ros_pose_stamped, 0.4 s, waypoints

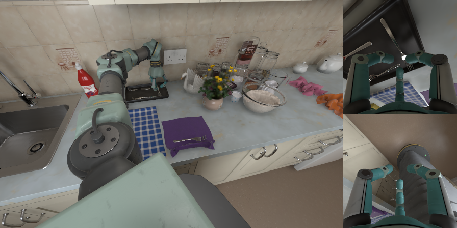R 356 -171 1020, 0 0 -100, -100 0 0, 37, tips 0 -26 147, 23 13 146, -24 14 147. L 401 695 954, 0 -1 -100, 93 -37 0, 29, tips 0 22 132, 19 -12 133, -19 -11 133. Base. Head 55 45. Camera 72 69 1415, 40 58 -71, 82 -57 0
right_pose: {position: {x: 0.3565, y: -0.1705, z: 1.0196}, orientation: {x: -0.707, y: 0.707, z: -0.001, w: 0.000}}
right_gripper: {position: 0.0375}
right_thumb: {thumb_x: 0.0000, thumb_y: -0.0264, thumb_z: 0.1465}
right_index: {index_x: 0.0230, index_y: 0.0134, index_z: 0.1463}
right_middle: {middle_x: -0.0235, middle_y: 0.0137, middle_z: 0.1466}
left_pose: {position: {x: 0.4011, y: 0.6948, z: 0.9541}, orientation: {x: 0.826, y: 0.563, z: -0.004, w: 0.004}}
left_gripper: {position: 0.0289}
left_thumb: {thumb_x: 0.0000, thumb_y: 0.0223, thumb_z: 0.1324}
left_index: {index_x: 0.0193, index_y: -0.0115, index_z: 0.1329}
left_middle: {middle_x: -0.0195, middle_y: -0.0114, middle_z: 0.1329}
base: {forward: 0.0000, left: 0.0000, turn_left: 0.000}
head: {pan: 0.960, tilt: 0.784}

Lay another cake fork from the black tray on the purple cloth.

right_pose: {position: {x: 0.3562, y: -0.1707, z: 1.0200}, orientation: {x: -0.707, y: 0.707, z: -0.001, w: 0.000}}
right_gripper: {position: 0.0371}
right_thumb: {thumb_x: 0.0000, thumb_y: -0.0261, thumb_z: 0.1464}
right_index: {index_x: 0.0236, index_y: 0.0139, index_z: 0.1468}
right_middle: {middle_x: -0.0235, middle_y: 0.0135, middle_z: 0.1467}
left_pose: {position: {x: 0.4089, y: 0.7103, z: 0.9480}, orientation: {x: 0.834, y: 0.552, z: -0.001, w: 0.002}}
left_gripper: {position: 0.0288}
left_thumb: {thumb_x: 0.0000, thumb_y: 0.0225, thumb_z: 0.1324}
left_index: {index_x: 0.0194, index_y: -0.0115, index_z: 0.1328}
left_middle: {middle_x: -0.0193, middle_y: -0.0112, middle_z: 0.1328}
head: {pan: 0.957, tilt: 0.784}
